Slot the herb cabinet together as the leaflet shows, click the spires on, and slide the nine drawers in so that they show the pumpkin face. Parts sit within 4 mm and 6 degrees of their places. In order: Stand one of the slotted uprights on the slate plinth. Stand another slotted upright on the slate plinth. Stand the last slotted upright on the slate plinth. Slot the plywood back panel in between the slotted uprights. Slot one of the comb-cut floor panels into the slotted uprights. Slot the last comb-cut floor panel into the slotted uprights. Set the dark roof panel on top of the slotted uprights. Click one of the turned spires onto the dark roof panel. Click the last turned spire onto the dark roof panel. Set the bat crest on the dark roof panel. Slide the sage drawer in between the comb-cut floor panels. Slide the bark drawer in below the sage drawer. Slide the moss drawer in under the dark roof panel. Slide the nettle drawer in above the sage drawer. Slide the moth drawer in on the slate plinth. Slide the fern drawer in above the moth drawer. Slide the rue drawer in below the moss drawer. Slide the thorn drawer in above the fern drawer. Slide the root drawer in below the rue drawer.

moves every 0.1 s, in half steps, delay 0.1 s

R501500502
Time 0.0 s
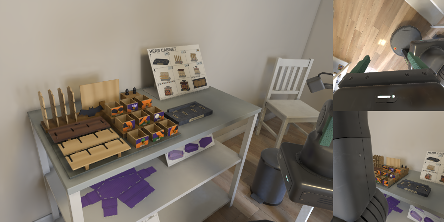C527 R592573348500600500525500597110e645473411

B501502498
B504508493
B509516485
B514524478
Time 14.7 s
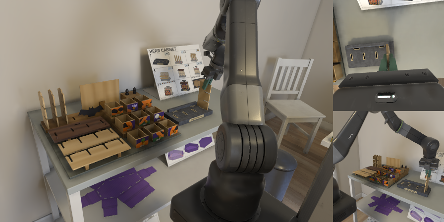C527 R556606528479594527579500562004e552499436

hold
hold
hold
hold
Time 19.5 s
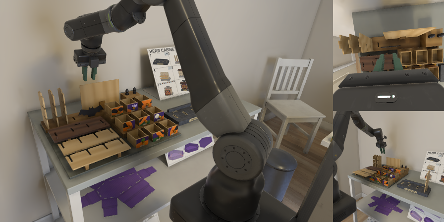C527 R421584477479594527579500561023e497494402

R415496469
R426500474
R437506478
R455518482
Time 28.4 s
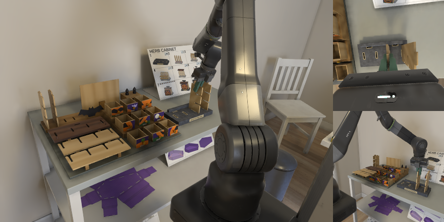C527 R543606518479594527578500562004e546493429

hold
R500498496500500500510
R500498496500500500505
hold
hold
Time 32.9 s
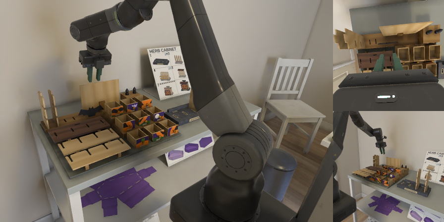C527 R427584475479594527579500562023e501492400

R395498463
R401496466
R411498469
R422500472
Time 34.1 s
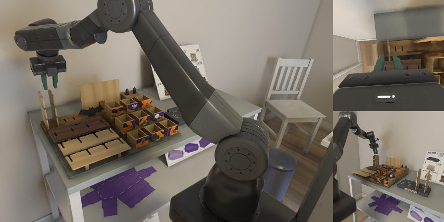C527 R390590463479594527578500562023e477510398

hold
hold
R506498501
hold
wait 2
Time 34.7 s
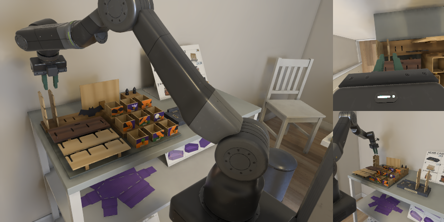C527 R391590463479594527578500562023e477509398

R500516504
R495536511502500501500
R490550515
R490554515
R493548514
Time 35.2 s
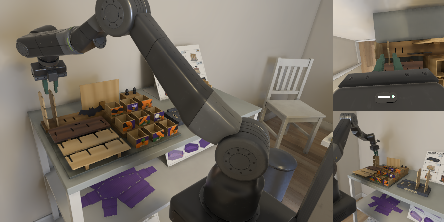C527 R389597465479594527578500562023e474513400

R495536511
R497518505
hold
hold
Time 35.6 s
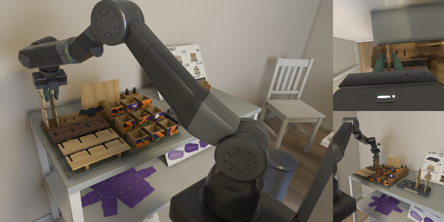C527 R387606467479594527578500562023e471518402

R504496500500500500476
R503498499
R503498499
hold
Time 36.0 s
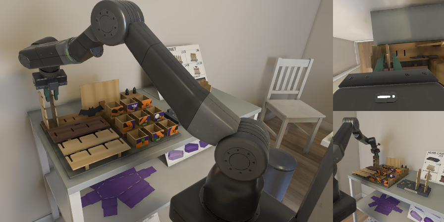C527 R387605467479594527578500562009e471518402

hold
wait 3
R503476499
R504456497
R508450493
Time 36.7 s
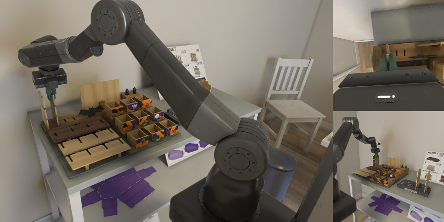C527 R387603467479594528578500562004e471518402

R513456487
R521456475
R532452462
R549442451
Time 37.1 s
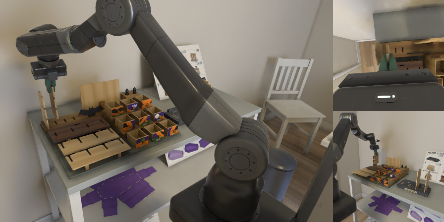C527 R390593463479594528578500562004e475512399

R562436448
R581442464
R596458488
R604476516
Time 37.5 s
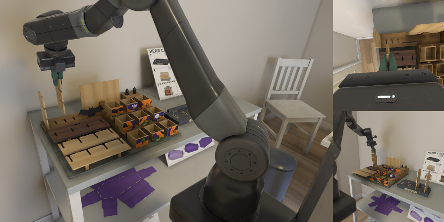C527 R405582455478594528578500562004e488497392

R603490531
R603496540
R605498541
R604498543
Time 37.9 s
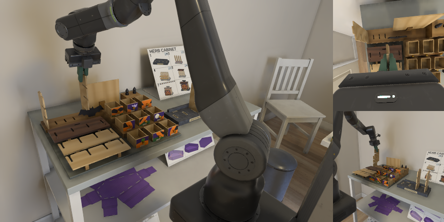C527 R426580461478594527578500562004e503488391

R604498543
R602498542
R602498542
R603500540
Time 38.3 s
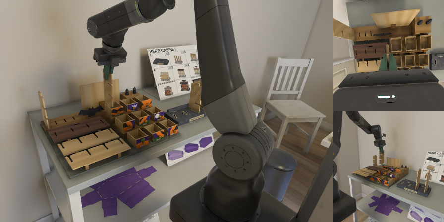C527 R445580470478594527578500562004e514483393

R603500540
R602498542
R602498542
R602498542
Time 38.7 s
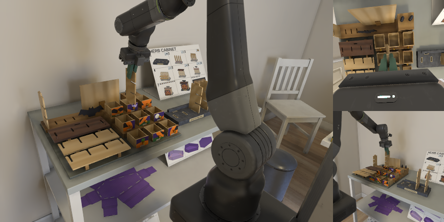C527 R469580480478594527578500562004e523480394

R602500542
R603500540
R603500540
R600504541
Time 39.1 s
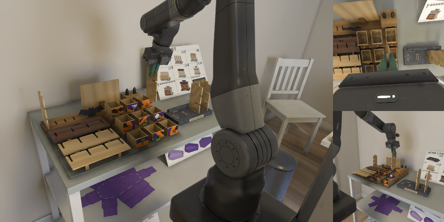C527 R491580489478594527578500562004e531479397

R597510542
R597520544
R594528545
R588538544
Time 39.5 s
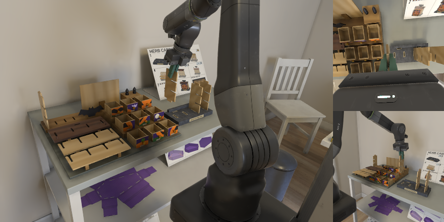C527 R512583499478594527578500562004e537480403

R582542541
R568542534
R550542525
R529544514
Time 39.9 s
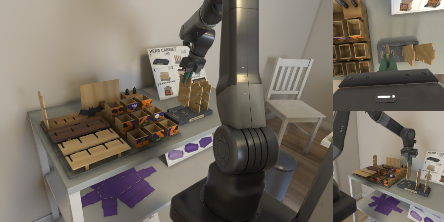C527 R528592507478594527578500562004e541484413

R515542505
R504526500
hold
R500498496
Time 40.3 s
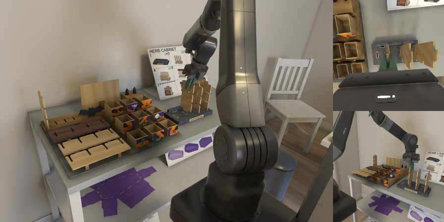C527 R531600509479594527578500562004e541487419

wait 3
R499498497
R497498496
hold
hold
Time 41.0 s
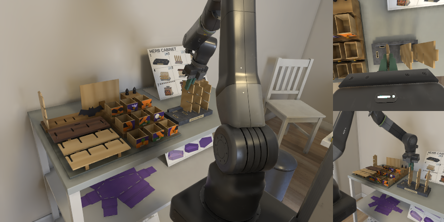C527 R531600509479594527578500562004e541487419

hold
R499510497
R499522497
R499526497499500502500
R501522498
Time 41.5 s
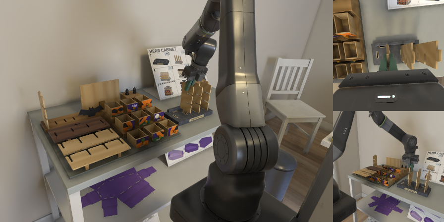C527 R531602509479594527578500562004e541488421

R502512496
R500504496
hold
hold
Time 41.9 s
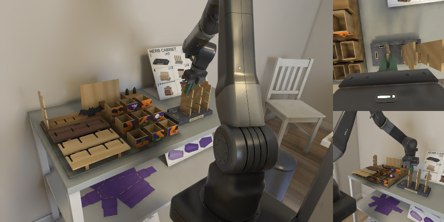C527 R531606509478594527578501562004e541489422

R499498497
R500498496500500500510
R500498496500500500505
hold
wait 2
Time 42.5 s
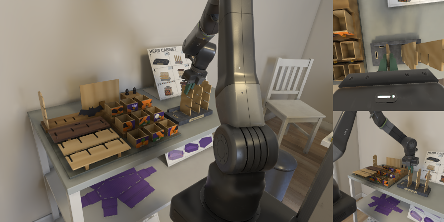C527 R531606508478594527578500562014e541489422

hold
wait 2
R501498498500500500515
hold
hold
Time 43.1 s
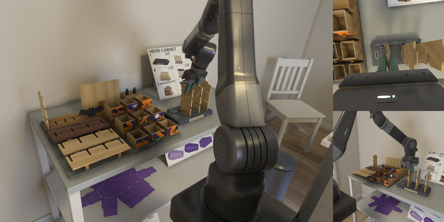C527 R531606509478594527578501562008e541489422

hold
hold
hold
R503484495
R507458486
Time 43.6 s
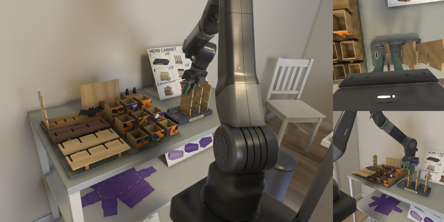C527 R531605508478594527578501562023e541489422

R512436481
R512422481
R499428484
R479444483
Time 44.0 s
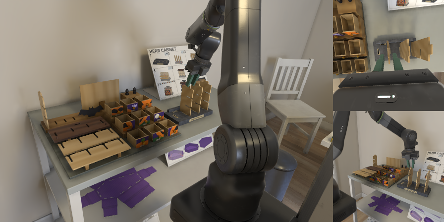C527 R533592505478594527579500562023e543484414

R459466479
R442482478
R429492476
R420498473
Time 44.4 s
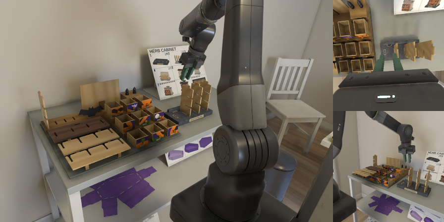C527 R523585502478594527578500562023e541481407

R409500468
R401498466
R394496465
R393496464
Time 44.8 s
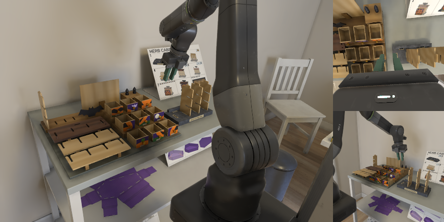C527 R504585495478594527579500562023e535481403

R395498463
R395498463
R394498465
R394498465
